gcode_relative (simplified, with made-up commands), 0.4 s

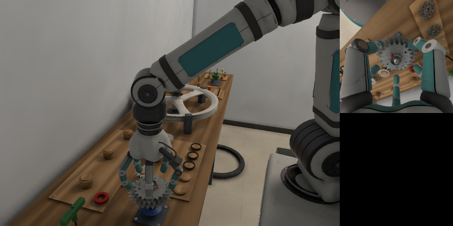R 438 164 119, 0 0 -100, 99 13 0, 95, tips 0 -56 147, 52 -17 146, 32 45 146, -33 45 147, -53 -16 147. Camera 200 604 553, 35 -83 -44, -91 -40 2

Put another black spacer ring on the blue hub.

G91 G1 X-0.2 Y-3.9 Z9.6 A0.1 B-0.3 C0.0 S86.4
M100 (thumb) 0.0 5.7 0.0
M100 (index) -5.4 1.7 0.0
M100 (middle) -2.9 -4.9 0.0
M100 (ring) 2.9 -4.7 0.0
M100 (little) 6.1 0.9 0.0
